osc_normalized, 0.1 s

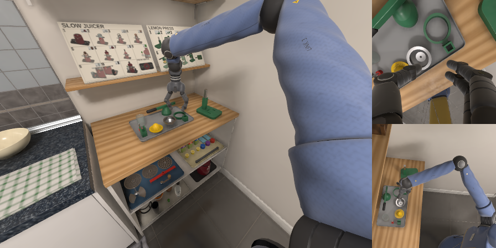R 866 -192 988, 0 0 -100, -33 -94 0, 57, tips 0 -41 176, 15 39 178, -15 39 178. Base. Camera 141 -30 1381, 78 -24 -58, -30 -96 0

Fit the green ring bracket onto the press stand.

[0.016, -0.064, -0.046, -0.004, 0.007, 0.197, 0.24, 0.000, 0.000, 0.000, 0.000, 0.000, 0.000, 0.000, 0.000, 0.000, 0.000, 0.000, 0.000]
